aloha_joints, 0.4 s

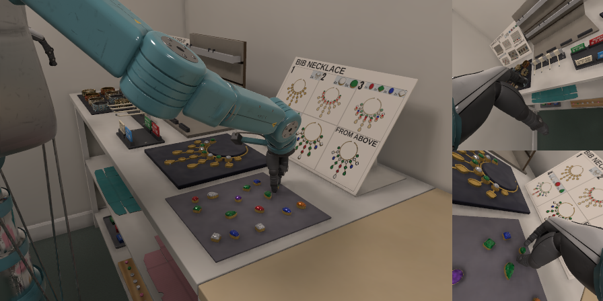R joints 4 57 -14 69 85 -35 -37, 416 -532 15, 0 0 -100, 98 18 0, 13, tips 15 27 124, 15 67 125, 6 43 74. L joints 8 40 -1 143 32 -101 32, 372 283 238, 0 0 -100, -100 0 0, 96, tips 15 12 123, 21 -106 124, 4 -106 125. Torso joints 399. Base. Camera -297 -807 418, 80 47 -39, 51 -86 0
[0.137, 0.690, -0.022, 2.495, 0.560, -1.755, 0.555, 1.00, 0.015, 0.012, 0.123, 0.021, -0.106, 0.124, 0.004, -0.106, 0.125, 0.078, 1.000, -0.247, 1.199, 1.483, -0.613, -0.640, 0.14, 0.015, 0.027, 0.124, 0.015, 0.067, 0.125, 0.006, 0.043, 0.074, 0.399, 0.000, 0.000, 0.000]

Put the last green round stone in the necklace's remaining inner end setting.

[0.138, 0.689, -0.023, 2.495, 0.560, -1.756, 0.555, 1.00, 0.015, 0.012, 0.123, 0.021, -0.106, 0.124, 0.004, -0.106, 0.125, 0.078, 0.999, -0.248, 1.199, 1.480, -0.611, -0.638, 0.07, 0.015, 0.032, 0.124, 0.015, 0.063, 0.125, 0.006, 0.043, 0.074, 0.399, 0.000, 0.000, 0.000]
